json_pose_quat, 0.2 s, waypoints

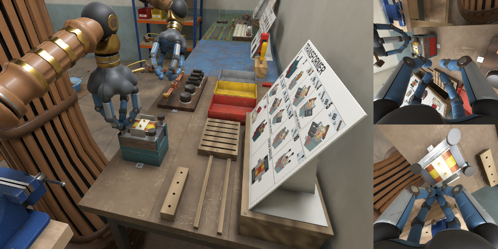R 415 -110 160, -1 0 -100, 24 -97 0, 7, tips 0 -12 176, 14 -1 177, 0 15 177, -14 0 177. L 442 173 205, 6 -70 -71, -75 44 -50, 35, tips 0 28 179, 27 0 179, 0 -28 179, -28 0 178. Base. Camera 788 -573 542, -27 77 -58, 95 32 0
{"right": {"position": [0.415, -0.110, 0.160], "rotation": [0.000, 0.993, 0.119, -0.003], "gripper": 0.007, "thumb": [0.000, -0.012, 0.176], "index": [0.014, -0.001, 0.177], "middle": [0.000, 0.015, 0.177], "ring": [-0.014, 0.000, 0.177]}, "left": {"position": [0.442, 0.173, 0.205], "rotation": [0.133, 0.389, -0.838, 0.358], "gripper": 0.035, "thumb": [0.000, 0.028, 0.179], "index": [0.027, 0.000, 0.179], "middle": [0.000, -0.028, 0.179], "ring": [-0.028, 0.000, 0.178]}, "base": [0.000, 0.000, 0.000]}

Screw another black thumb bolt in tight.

{"right": {"position": [0.415, -0.110, 0.161], "rotation": [-0.001, 0.969, 0.247, 0.001], "gripper": 0.019, "thumb": [0.000, -0.020, 0.179], "index": [0.020, 0.001, 0.179], "middle": [0.000, 0.020, 0.179], "ring": [-0.020, 0.000, 0.179]}, "left": {"gripper": 0.036, "thumb": [0.000, 0.027, 0.179], "index": [0.028, 0.000, 0.179], "ring": [-0.027, 0.000, 0.179]}}
